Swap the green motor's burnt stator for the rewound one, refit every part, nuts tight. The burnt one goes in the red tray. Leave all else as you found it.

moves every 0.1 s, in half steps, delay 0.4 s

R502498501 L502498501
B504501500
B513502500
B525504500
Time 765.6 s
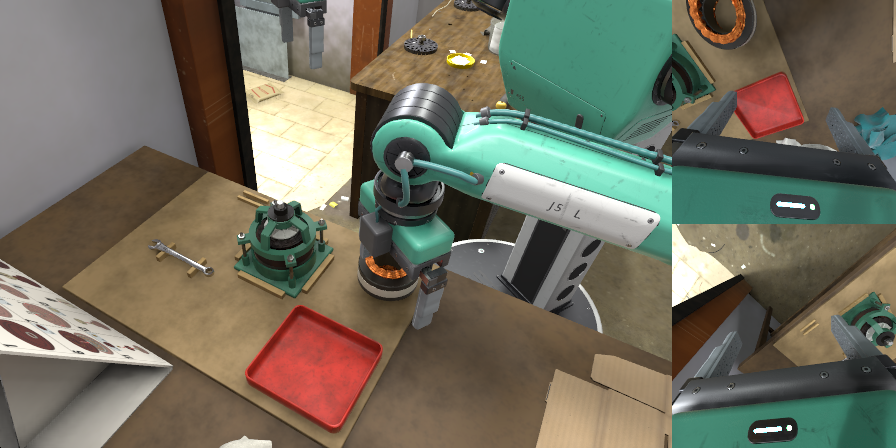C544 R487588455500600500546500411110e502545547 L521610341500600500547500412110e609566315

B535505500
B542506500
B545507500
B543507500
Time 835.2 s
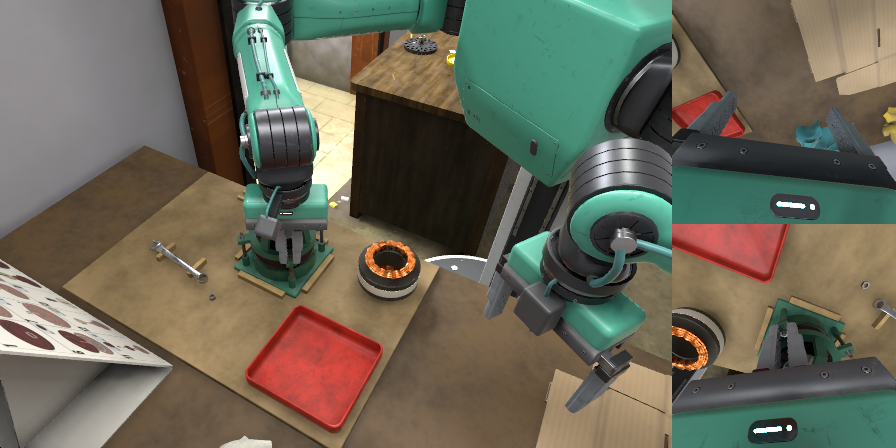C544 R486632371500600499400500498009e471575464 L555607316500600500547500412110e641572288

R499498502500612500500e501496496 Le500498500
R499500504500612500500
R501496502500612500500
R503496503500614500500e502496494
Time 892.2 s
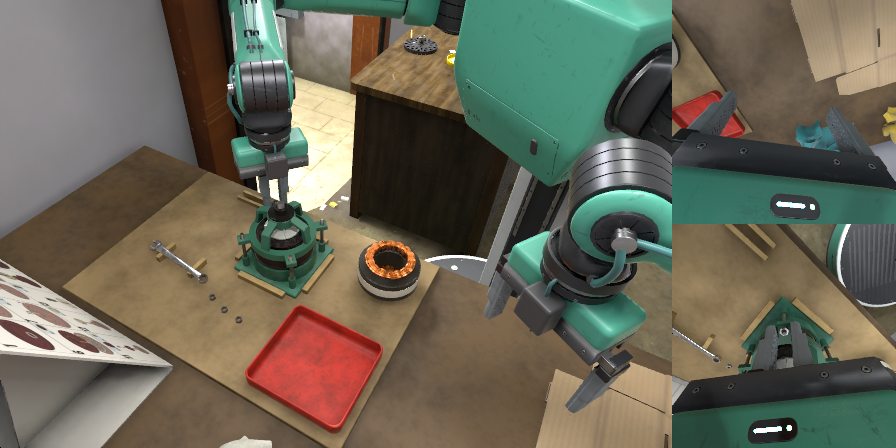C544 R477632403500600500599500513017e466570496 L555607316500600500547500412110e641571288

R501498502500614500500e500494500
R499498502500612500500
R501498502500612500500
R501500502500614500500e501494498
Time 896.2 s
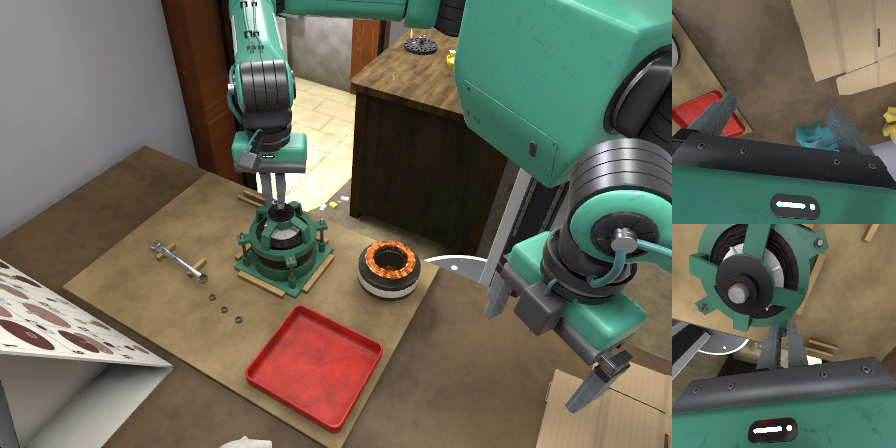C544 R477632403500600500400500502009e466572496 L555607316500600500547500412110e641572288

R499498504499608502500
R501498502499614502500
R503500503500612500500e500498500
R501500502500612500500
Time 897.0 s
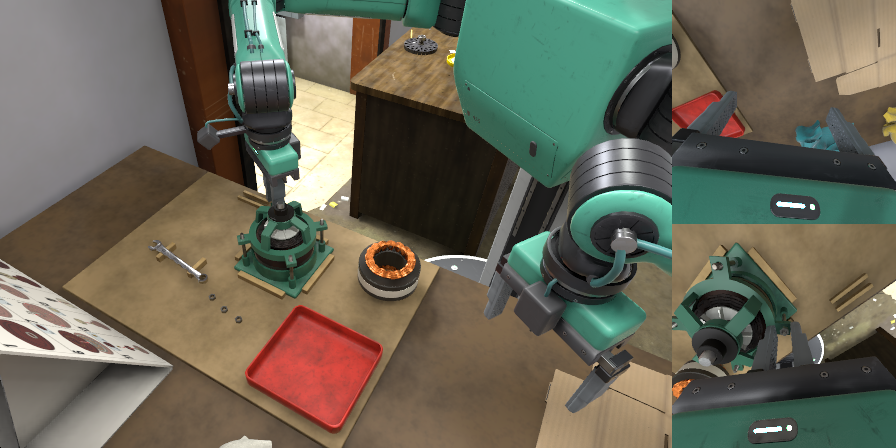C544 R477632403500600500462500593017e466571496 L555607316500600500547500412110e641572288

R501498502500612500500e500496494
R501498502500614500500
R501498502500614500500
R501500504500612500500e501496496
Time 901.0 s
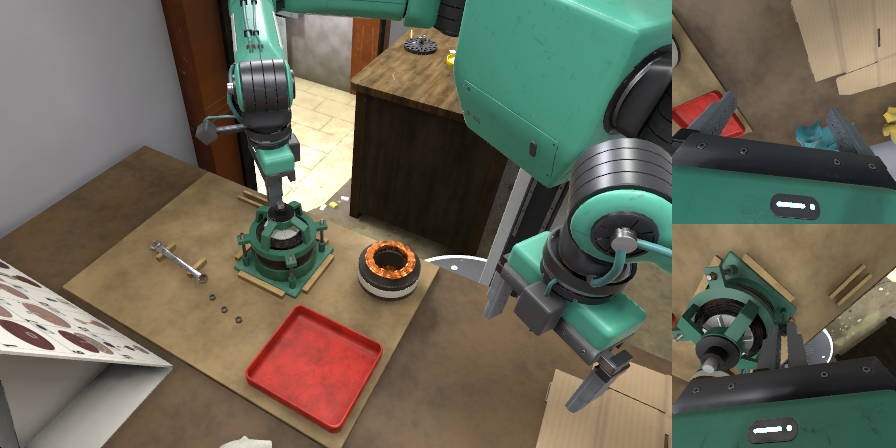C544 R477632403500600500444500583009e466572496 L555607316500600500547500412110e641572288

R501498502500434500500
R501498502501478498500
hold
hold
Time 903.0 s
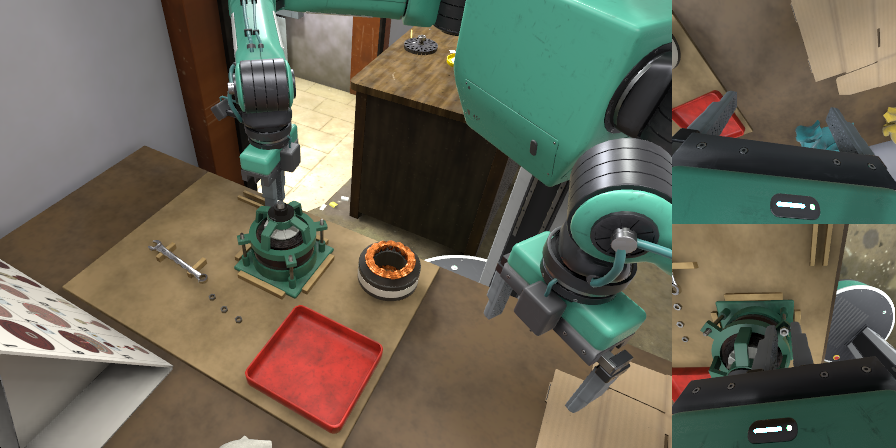C544 R477632403500600500556500583017e466570496 L555607316500600500547500412110e641572288

R501498502500612500500e500496500
R499498504500614500500
R501498502500612500500
R501498502500614500500e501494498
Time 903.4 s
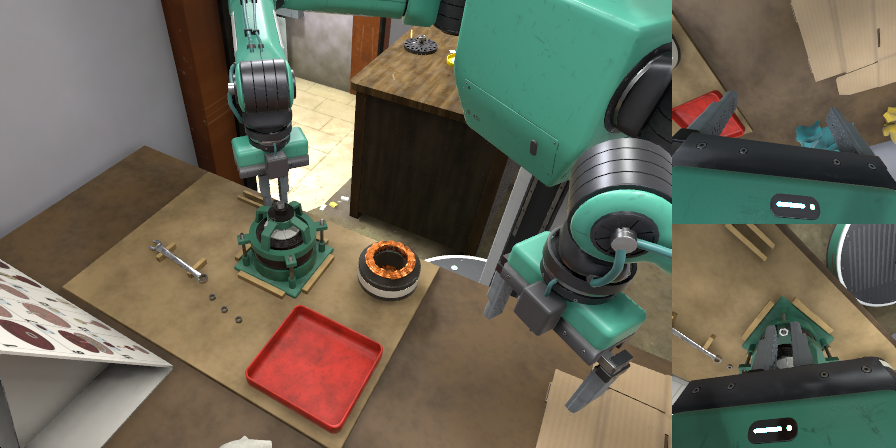C544 R477632403500600500599500513017e466570496 L555607316500600500547500412110e641572288

R501498502500614500500
R501498502500612500500
R501500502500612500500e501494498
R501498502500612500500
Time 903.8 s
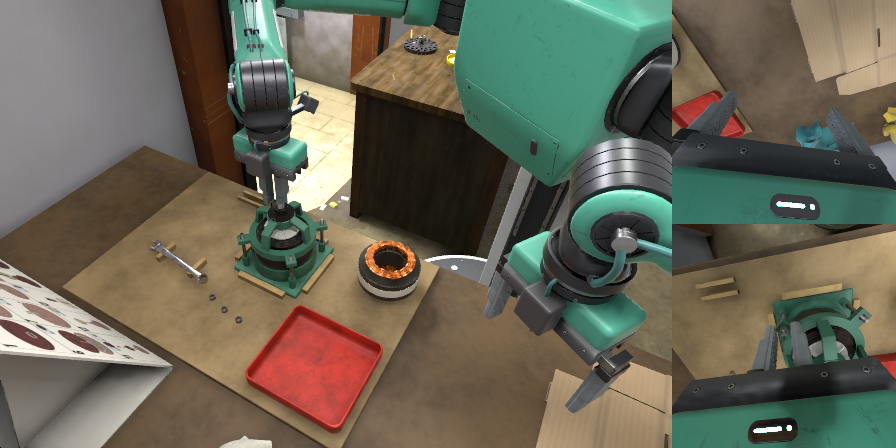C544 R477632403500600500574500433017e466568496 L555607316500600500547500412110e641572288

R501498502500612500500
R501498502499604502491
R499498502499566502500
R501498502500518500500
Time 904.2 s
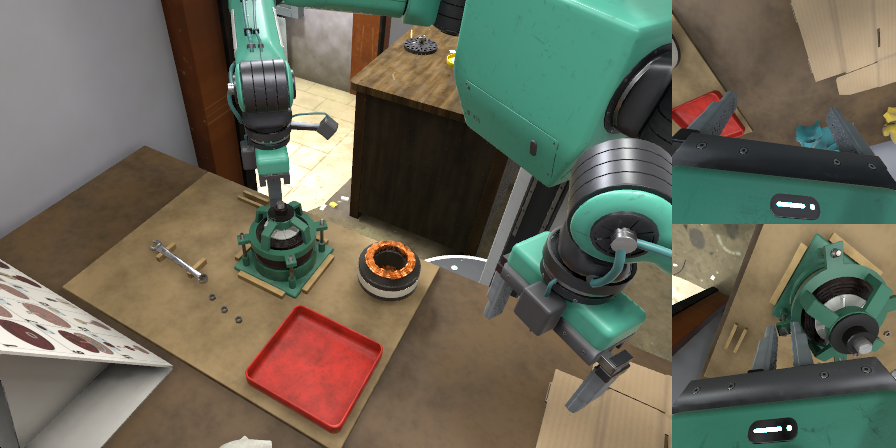C544 R477632403500600500497500400017e466567496 L555607316500600500547500412110e641572288

R501498502500458500500e500496500
R501498502500410500500
R499498502500388500500
R499498502500386500500e499508496
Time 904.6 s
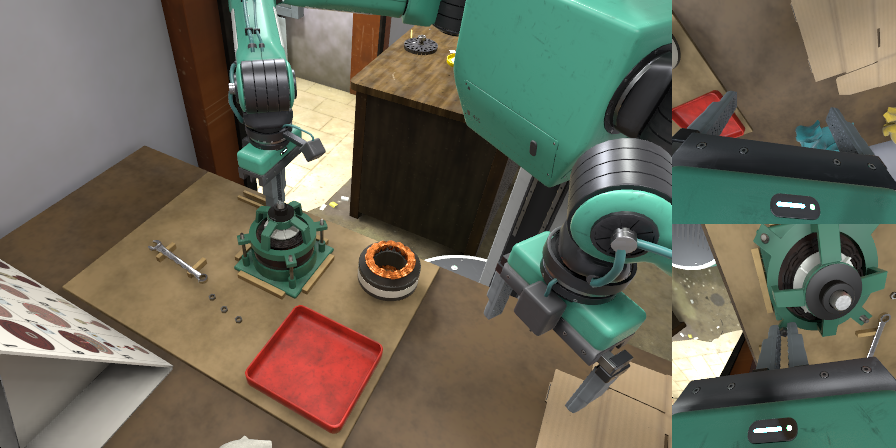C544 R477632403500600500450500413009e466567496 L555607316500600500547500412110e641572288

R499498502500386500500
R499498502501386498500e500502500
R499498502501386498500
R500498500500384500500
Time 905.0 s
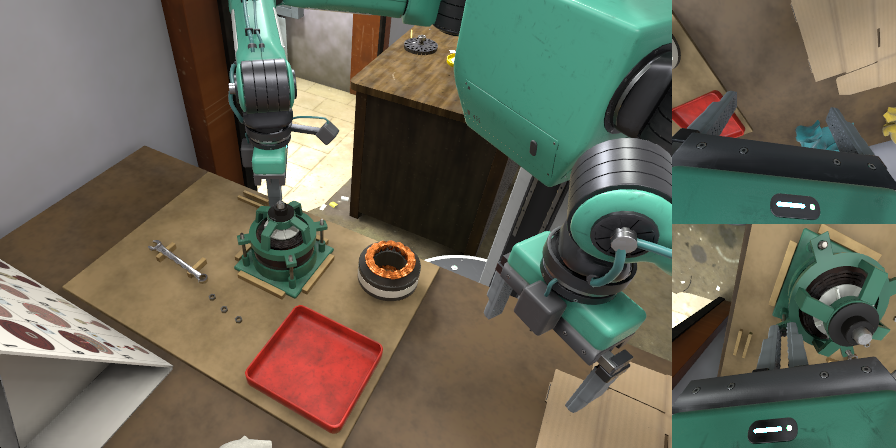C544 R478632403500600500524500403009e466568496 L555607316500600500547500412110e641572288

R500498500498386499500e499506498
R500498500498386499500
R502498501498386499500
R502498501498386499500e501502498
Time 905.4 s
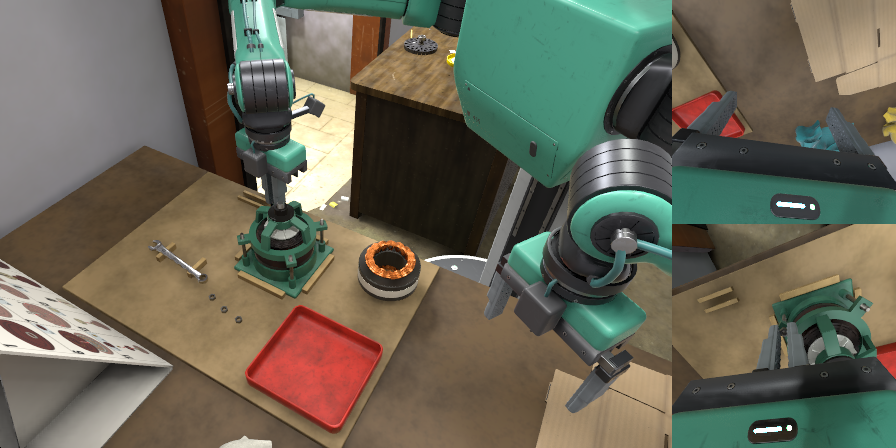C544 R477632404500600501590500456009e466569496 L555607316500600500547500412110e641572288

R502498501498386499500
R502498501500384500500
R502498501500386500500e499506496
R502498501498386499500
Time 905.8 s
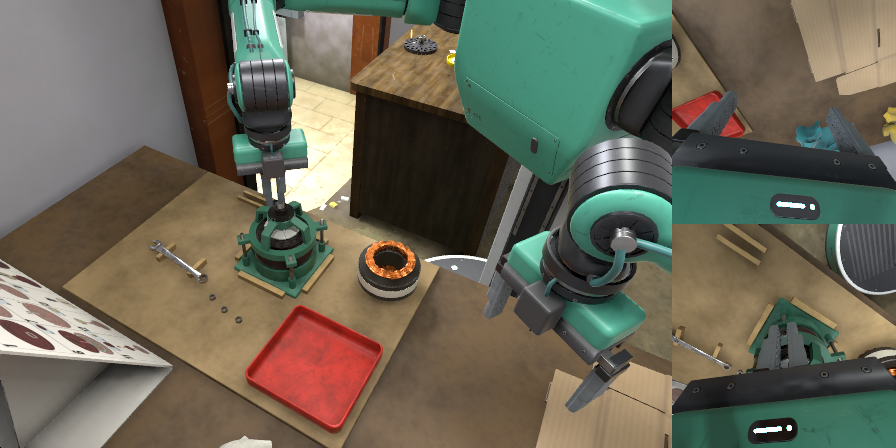C544 R477632404500600500591500540009e466570496 L555607316500600500547500412110e641572288

R502498501498386499500e500502500
R502498501498384499500
R502498501501384498500
R501498502500386500500e500502500
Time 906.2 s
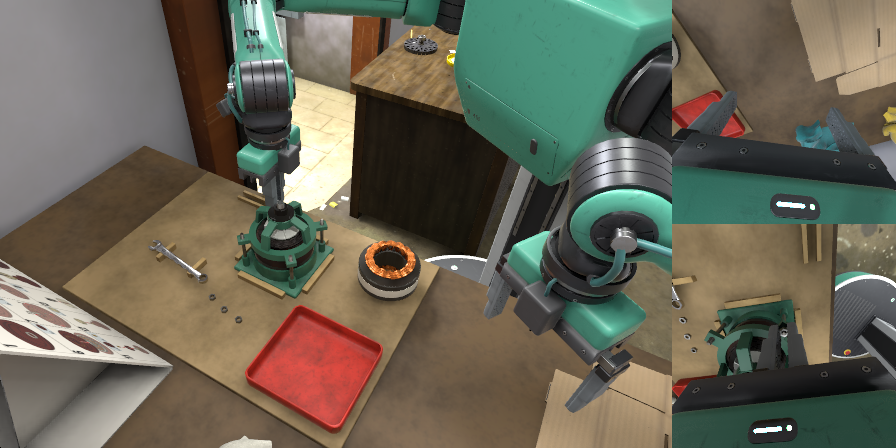C544 R477632403500600500528500596009e466571496 L555607316500600500547500412110e641571288

R501498502498386499500
R501498502500386500500
R501498502500386500500e499504496
R501498502501394498500
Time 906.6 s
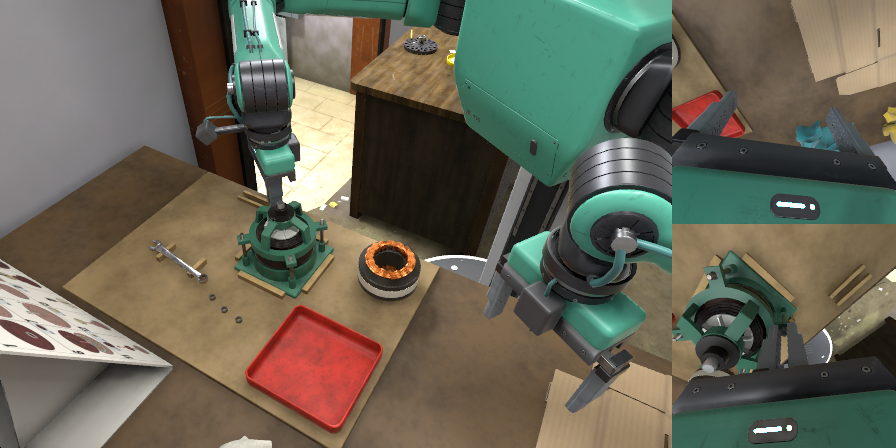C544 R477632403500600500453500588009e466572496 L555607316500600500547500412110e641572288

R501498502500436500500
R501498502500478500500
hold
hold
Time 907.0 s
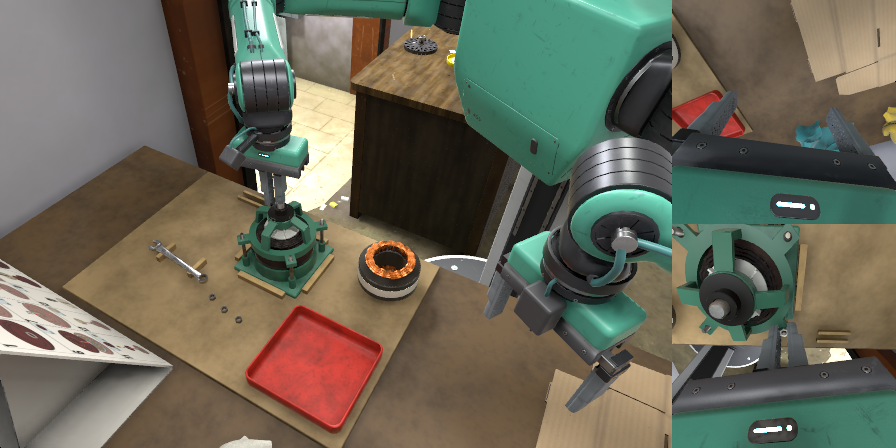C544 R477632403500600500401500512009e466572496 L555607316500600500547500412110e641570288

R501498502498506499508
R501498502500518500500
R501498502500554500500
R501498502500590500500
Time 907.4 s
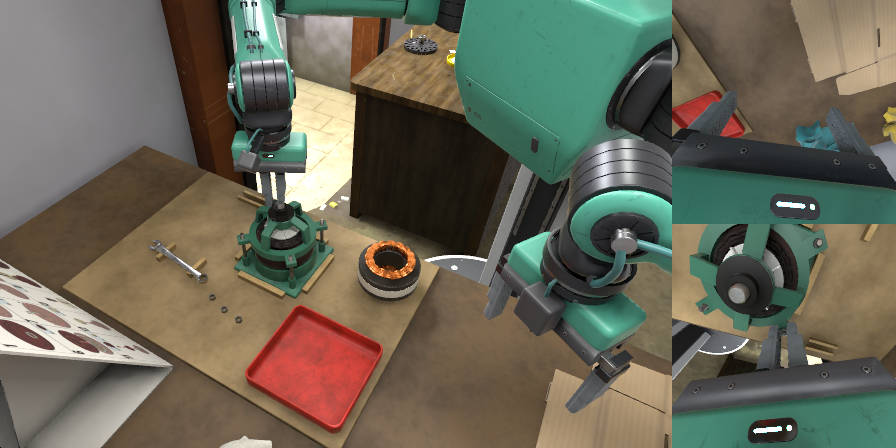C544 R477632403500600500400500503009e466573496 L555607316500600500547500412110e641571288

R501498504500606500500e500500500
R499498504499606502500
R499498502499606502500e500496500
R501500502500608500500
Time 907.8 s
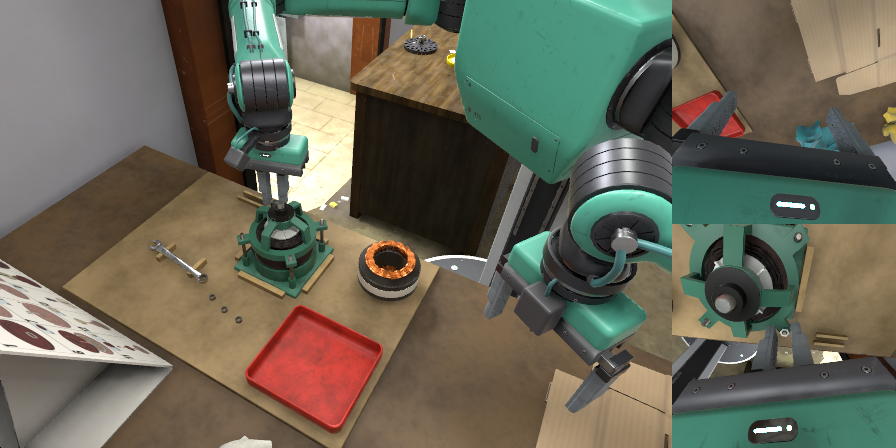C544 R477632403500600500409500541017e466573496 L555607316500600500547500412110e641571288

R501498502500608500500
R501498502500608500500e501496498
R501498502500608500500 Le496502499
R501498502500608500500
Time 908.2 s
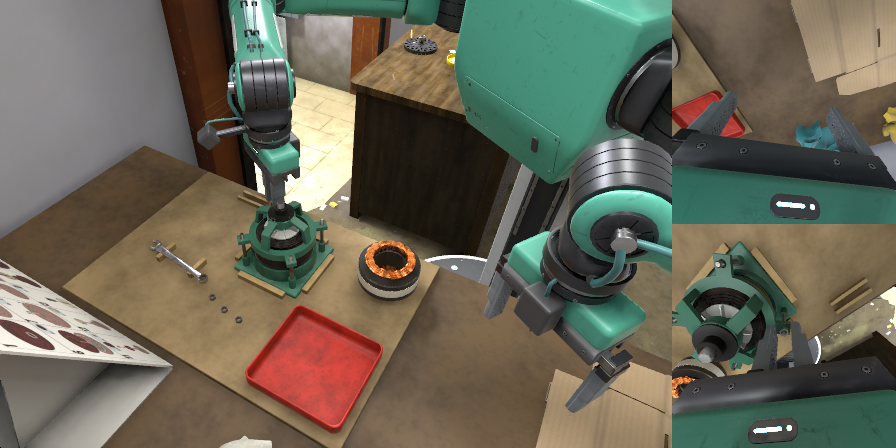C544 R477632403500600500468500595017e466573496 L555607316500600500547500412110e641571288

R501498502500608500500
R501500502500606500500
R499498502500608500500
R501498502500608500500e501498498
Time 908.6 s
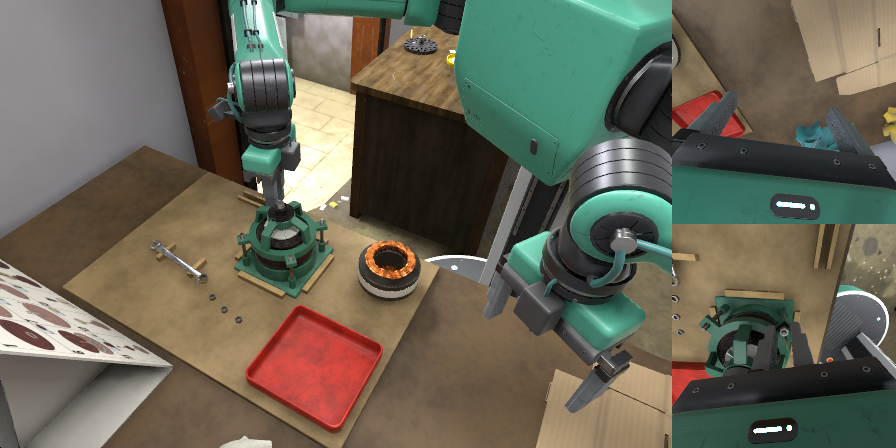C544 R477631403500600500548500588017e466571496 L555607316500600500547500412110e641571288

R501498502500608500500 Le498496499
R501498502500606500500
R501498502500608500500
R501500502500606500500
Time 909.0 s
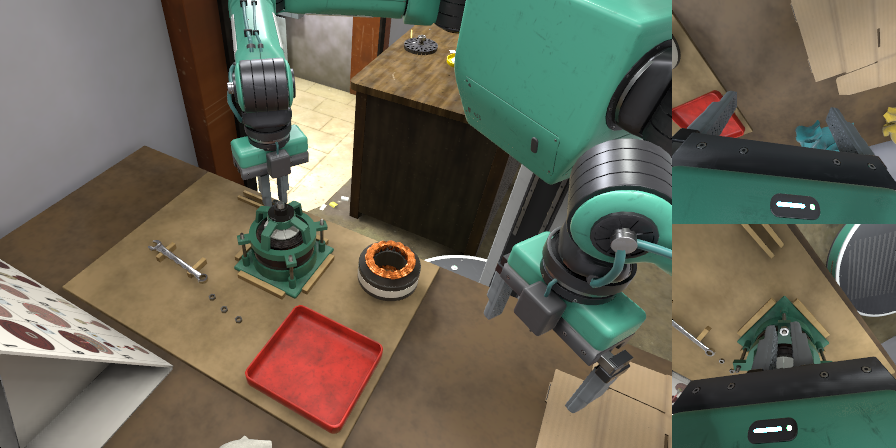C544 R477632403500600500594500534017e466572496 L555607316500600500547500412110e641571288

R501498502500608500500
R501498502500600500491
R501498502500564500500e500494500
R501498502500518500500
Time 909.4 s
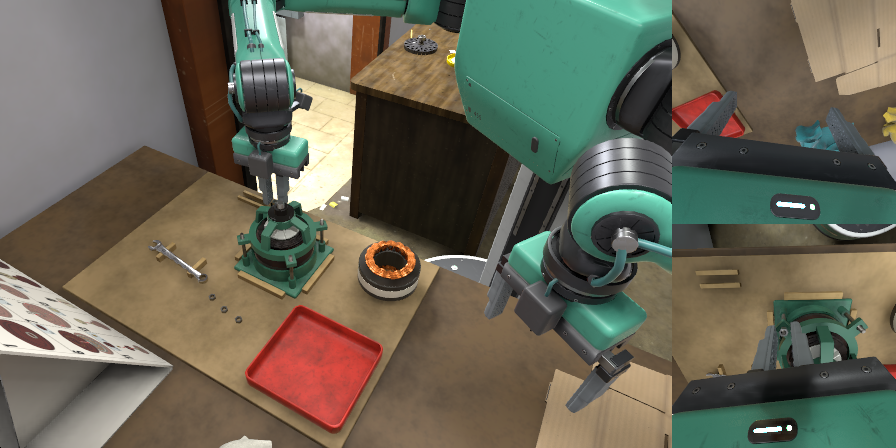C544 R477632403500600500584500446017e466571496 L555607316500600500547500412110e641570288

R501498502500460500500
R501498502500416500497
R501498502500398500500
R501498502500394500500e500500500
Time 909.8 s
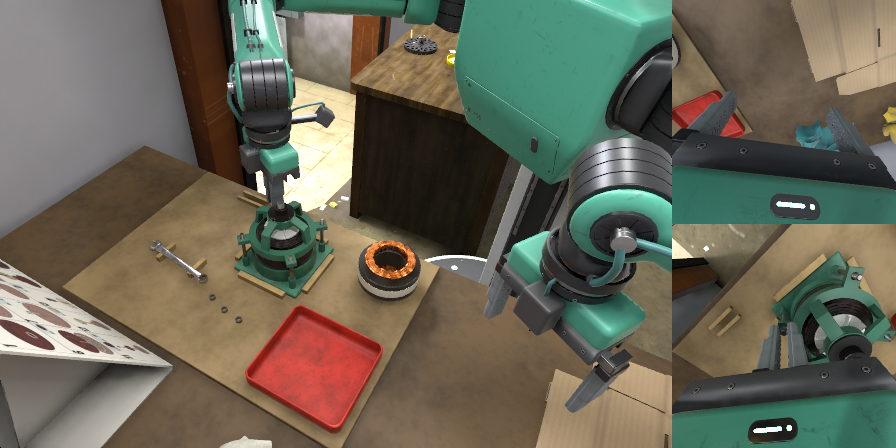C544 R477632403500600500550500413009e466570496 L555607316500600500547500412110e641570288

R501498502500394500500
R501498502500394500500
R501498502498394499500e500500500
R501498502500394500500
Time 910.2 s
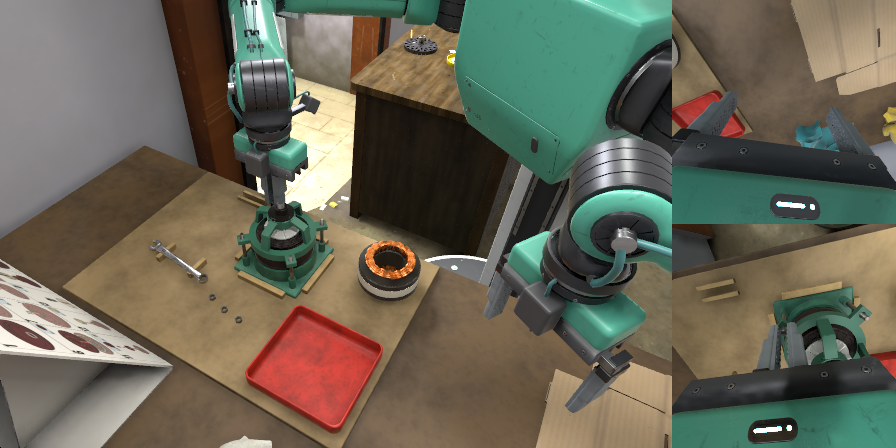C544 R477632403500600500594500467009e466571496 L555607316500600500547500412110e641571288

R501498502500394500500
R501498502501394498500
R501498502500396500500e500498500
R501498502498394499500
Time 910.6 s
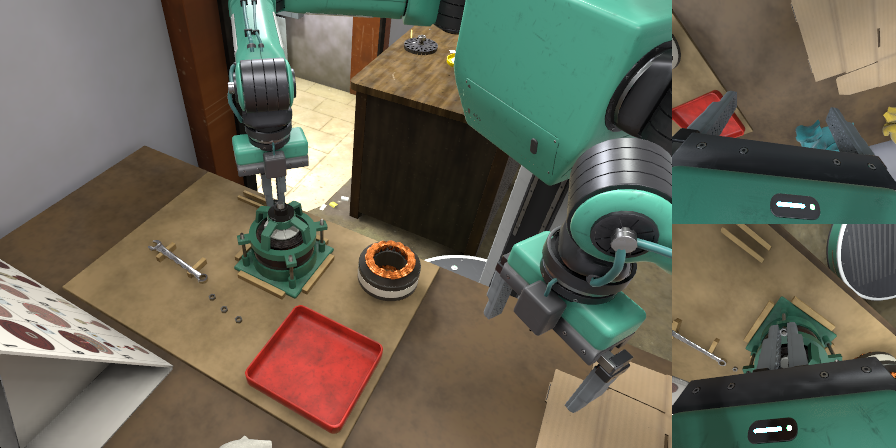C544 R477632403500600500589500546009e466571496 L555607316500600500547500412110e641571288

R501498502500394500500
R501498502500396500500e500504494
R501498502500396500500
R501498502498394499500e500502500
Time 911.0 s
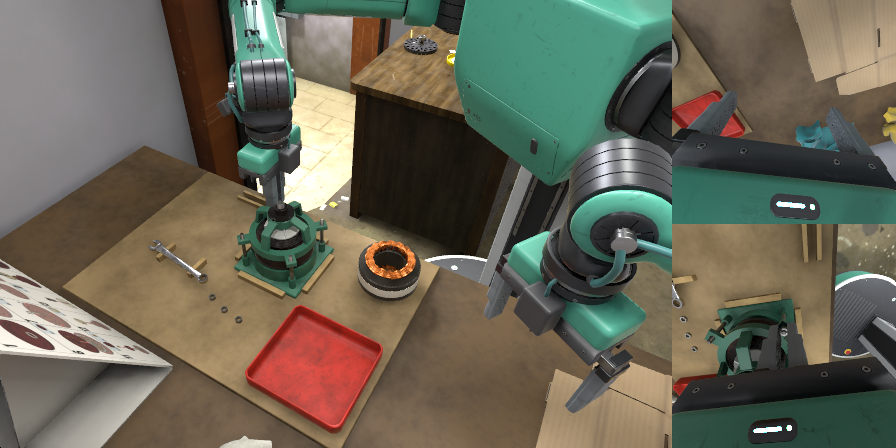C544 R477632403500600500528500596009e466572496 L555607316500600500547500412110e641571288

R501498502501394498500
R501498502500394500500e501500498
R502498501498396499500
R502498501500402500500
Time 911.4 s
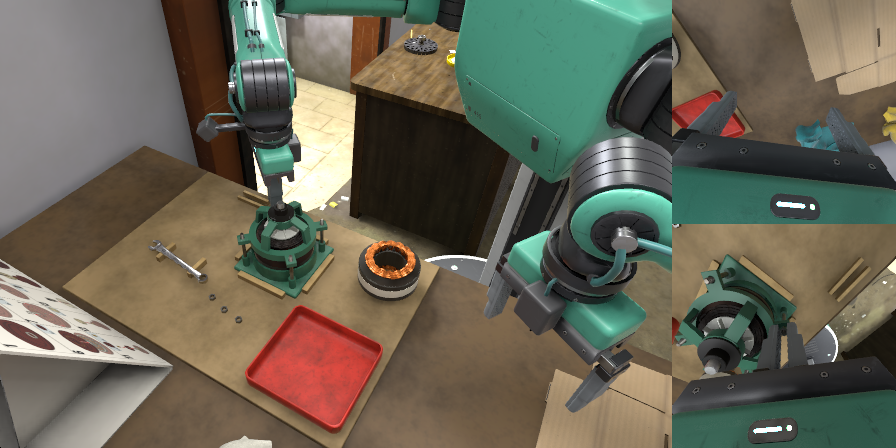C544 R477632403500600500451500587009e466573496 L555607316500600500547500412110e642570288

R499496502500438500500
R501494502
hold
hold
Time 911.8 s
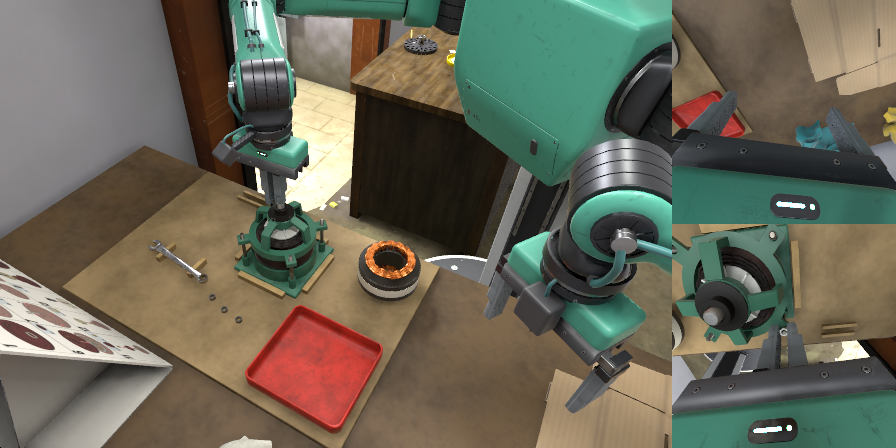C544 R477631403500600500404500527009e466573496 L555607316500600500547500412110e641571288

R499498502
R499498502500500500500
hold
R501496502
R495482503500508500500
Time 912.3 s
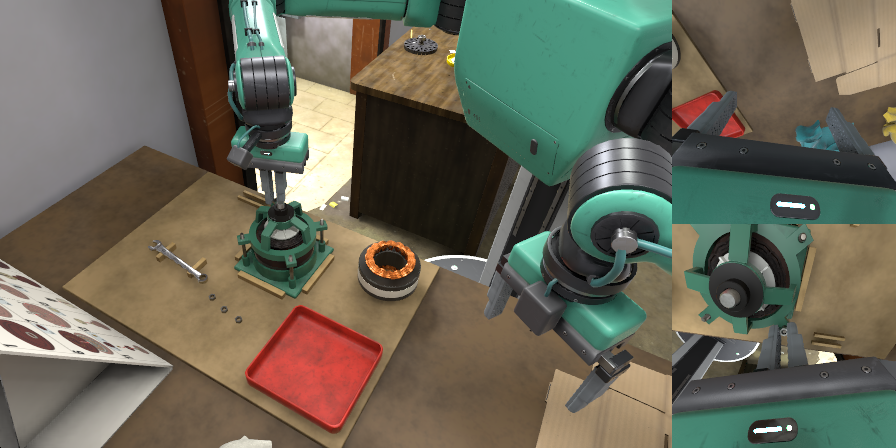C544 R477631403500600500402500518009e466573496 L555607316500600500547500412110e641571288

R487468502500520500500
R467462490500538500500
R450466472500554500500
R441486447500568500500
R440510429499576502500e506500425
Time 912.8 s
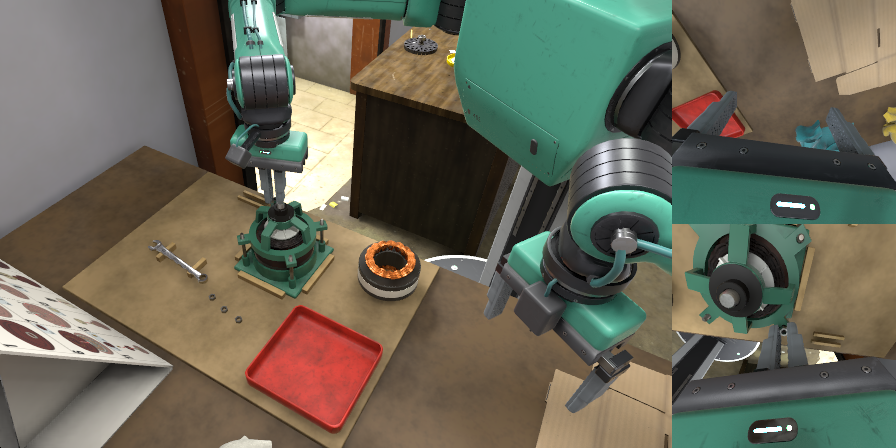C544 R476628403500600500403500522009e466571496 L555607316500600500547500412110e641571288

R445528420499578502500e510506417
R452536418499578502500
R458546418499578502500
R464552418499580502500
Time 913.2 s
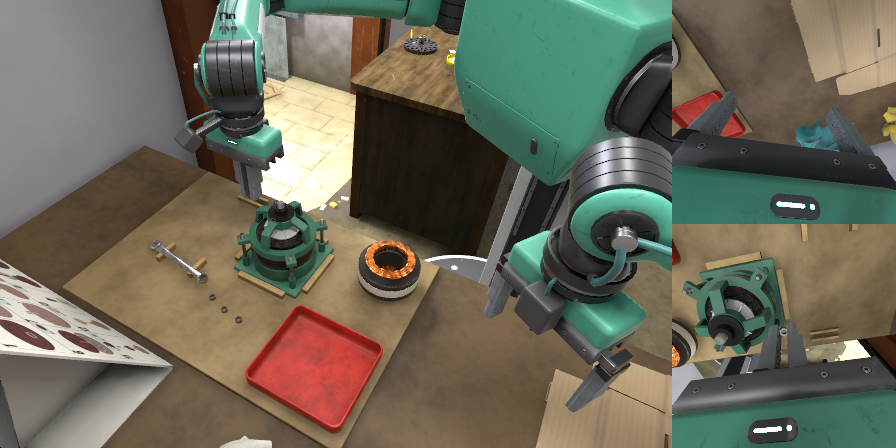C544 R465624394501600500422500562009e467570486 L555607316500600500547500412110e641571288

R473558418499580502500
R482560421499578504500e540534403
R496558436499568504500e538530422
R508548454498552501500e531528445
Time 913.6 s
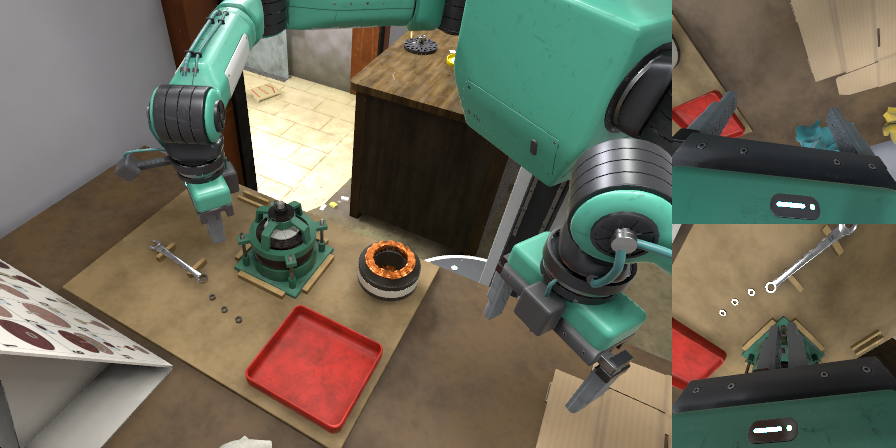C544 R456631378501600501463500593009e469573471 L555607316500600500547500412110e641571288

R509536476498532501500
R506524494499514502500
R504512501
R501502502500500500509
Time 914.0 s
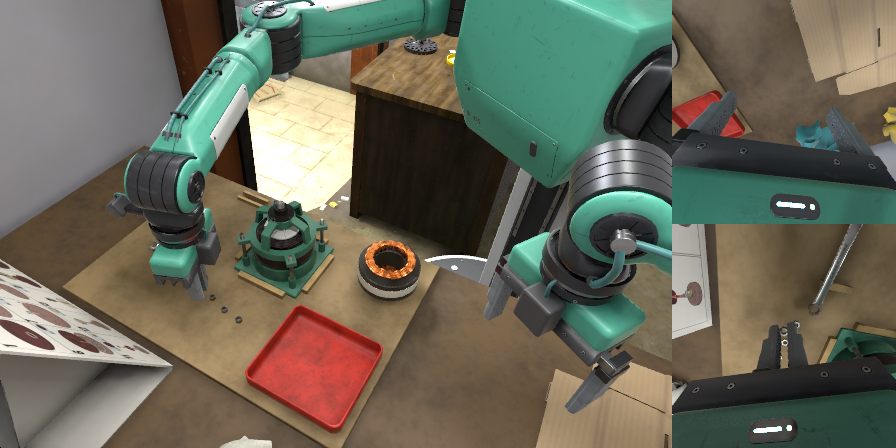C544 R451644362500600501520499598009e477580452 L555607316500600500547500412110e641572288

hold
hold
hold
hold
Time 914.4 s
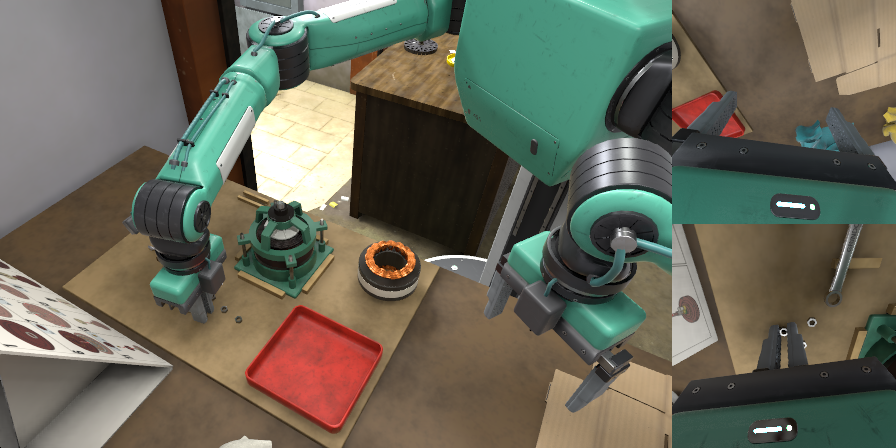C544 R453650358500600500535500594009e479584447 L555607316500600500547500412110e641571288

hold
R495484509499508502500 L478498525
R486466519499520502500 L454500549
R468452536498542499500 L435502568
R457446552499562498540 L426502578500500500460
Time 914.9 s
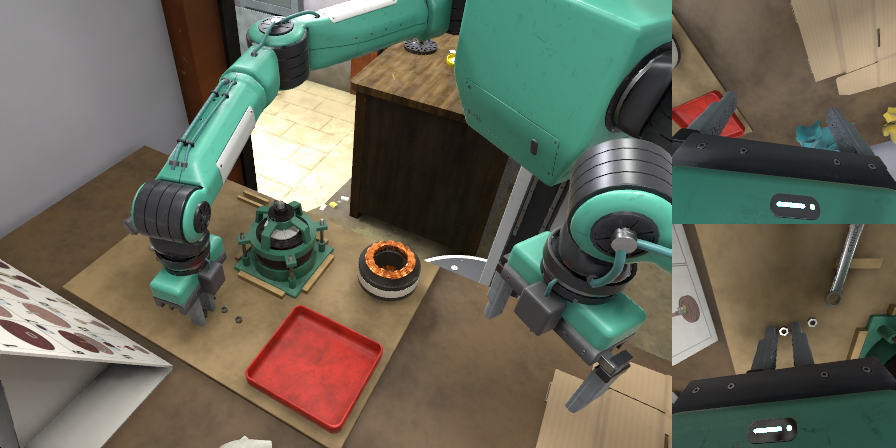C544 R453650358500600500535500594018e479584447 L555607316500600500547500412110e641571288

R448438560500574500540e480468540 L424502579500500500460e384488504
R448434561500578500540e483462541 L424502579500500500460e384488511
R448434561500578500540e485466535 L424502577500500500460e386490518
R448436561500580500540e488470534 L424502579500500500475e386488526
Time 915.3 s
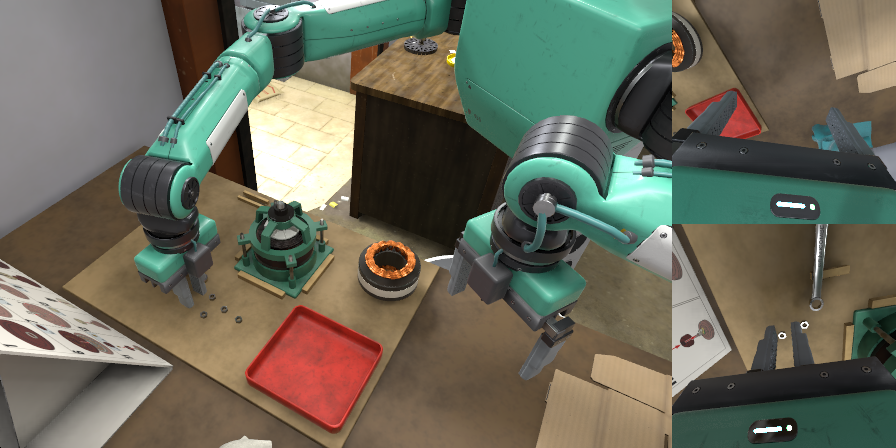C544 R446641365500600500561500579020e475580454 L542608329500600500547500412095e622570286

R448436561500580500529 L424502579
R445434563500580500500 L421504581
R445434563500578500500 L421504581
R448436561500576500500 L424502579
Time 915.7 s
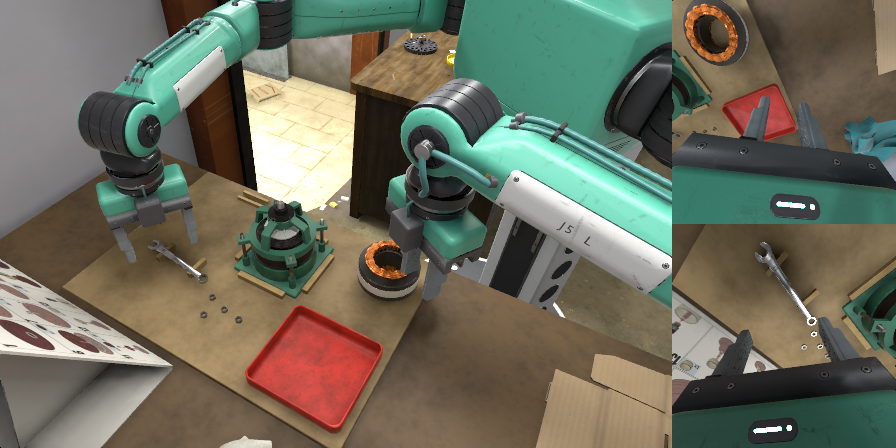C544 R434627378500600500595500530100e471571465 L524609346501600500547500412030e596566290

R458446550500564500500e501472511 L424502579e406494555
R470460537500548500500 L424502579
R485478521502526501500 L424502577
L425504575
